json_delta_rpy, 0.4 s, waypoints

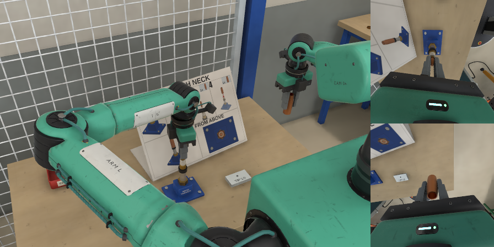R 600 -333 236, 0 -1 -100, 0 -100 1, 26. L 585 72 182, 1 0 -100, -99 16 -1, 9. Base. Camera -156 415 938, 71 -34 -62, -43 -90 0

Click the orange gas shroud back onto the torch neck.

{"right": {"position": {"x": 0.5, "y": -0.1, "z": 0.0}, "rotation": {"roll": 0.3, "pitch": -0.2, "yaw": 0.1}, "grip": 0.01}, "left": {"position": {"x": 0.2, "y": 0.1, "z": -0.4}, "rotation": {"roll": -0.1, "pitch": 0.1, "yaw": -26.3}, "grip": 0.00}, "base": {"forward": -0.1, "left": 0.0, "turn_left": 0.0}}
